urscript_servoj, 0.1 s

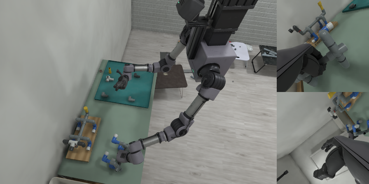R joints 20 -3 75 116 -69 68, 564 -5 404, -1 44 90, 51 77 -38, 73, tips 15 3 124, 24 90 125, 5 91 125, -11 40 66, -27 38 60. L joints 26 24 56 50 -58 -50, 567 435 84, 0 0 -100, -89 46 0, 0, tips 16 -47 119, 21 -56 124, 5 -48 121, -11 -40 63, -27 -38 57. Torso joints 586. Base. Camera 539 809 1428, -8 -57 -82, -99 10 3
servoj([0.3476, -0.0583, 1.3027, 2.0320, -1.2117, 1.1835]) # right
rq_move(61) # right
set_thumb([0.015, 0.003, 0.124]) # right
set_index([0.024, 0.090, 0.125]) # right
set_middle([0.005, 0.091, 0.125]) # right
set_ring([-0.011, 0.040, 0.066]) # right
set_little([-0.027, 0.038, 0.060]) # right
servoj([0.4510, 0.4200, 0.9689, 0.8671, -1.0039, -0.8809]) # left
rq_move(255) # left
set_thumb([0.016, -0.047, 0.119]) # left
set_index([0.021, -0.056, 0.124]) # left
set_middle([0.005, -0.048, 0.121]) # left
set_ring([-0.011, -0.040, 0.063]) # left
set_little([-0.027, -0.038, 0.057]) # left
set_torso([0.586])
set_base([0.000, 0.000, 0.0000])

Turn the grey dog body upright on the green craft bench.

servoj([0.3490, -0.0586, 1.3007, 2.0322, -1.2120, 1.1825]) # right
rq_move(60) # right
set_index([0.025, 0.090, 0.125]) # right
set_ring([-0.012, 0.040, 0.066]) # right
set_little([-0.027, 0.038, 0.059]) # right
servoj([0.4631, 0.4168, 0.9982, 0.8433, -1.0319, -0.8467]) # left
set_thumb([0.020, -0.070, 0.107]) # left
set_index([0.020, -0.040, 0.116]) # left
set_middle([0.005, -0.040, 0.116]) # left
set_ring([-0.011, -0.040, 0.060]) # left
set_little([-0.027, -0.038, 0.055]) # left
set_base([0.000, 0.000, 0.0001])
